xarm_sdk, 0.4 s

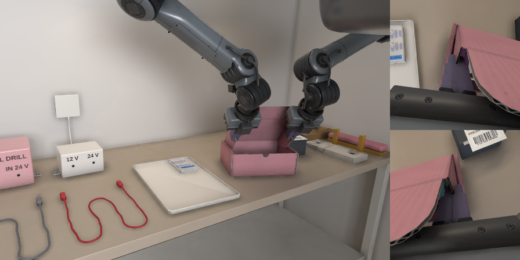R 447 -107 126, 67 -10 -74, -20 -98 -5, 4. L 476 80 126, 67 -10 -74, -10 -99 4, 2. Base. Camera -339 464 380, 92 -29 -26, -29 -96 3
right.set_servo_cartesian([447.3, -106.5, 125.9, -175.9, -42.2, -14.3])
right.set_gripper_position(38)
left.set_servo_cartesian([475.6, 79.8, 125.8, 176.7, -42.4, -3.7])
left.set_gripper_position(16)
base.move(0.0, 0.0, 0.0)

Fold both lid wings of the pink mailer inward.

right.set_servo_cartesian([446.8, -105.8, 123.1, -175.9, -43.6, -14.3])
right.set_gripper_position(163)
left.set_servo_cartesian([474.1, 80.1, 123.5, 176.6, -43.5, -3.7])
left.set_gripper_position(5)
base.move(0.1, 0.1, 0.0)
